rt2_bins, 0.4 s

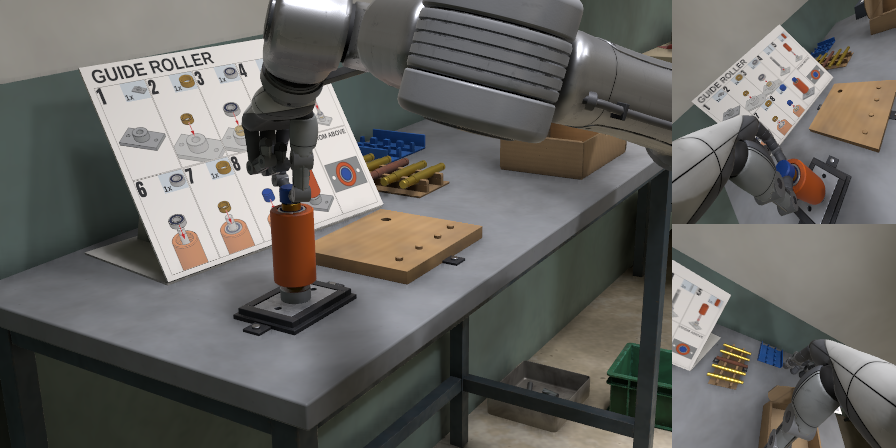R 609 -159 326, 0 0 -100, 98 -18 0, 104, tips 9 -10 133, 25 112 135, 7 113 135, -11 113 131. L 537 410 137, 0 1 -100, -94 35 1, 9, tips 17 -33 121, 19 -68 123, 7 -48 69, -11 -46 62. Camera -243 1112 446, 67 -67 -31, -71 -70 -4

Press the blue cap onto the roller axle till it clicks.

0 128 128 128 128 128 128 0 128 128 128 128 128 128 128 128 128 128 128 128 128 128 121 128 128 128 255 128 125 126 128 130 126 128 128 127 128 128 127
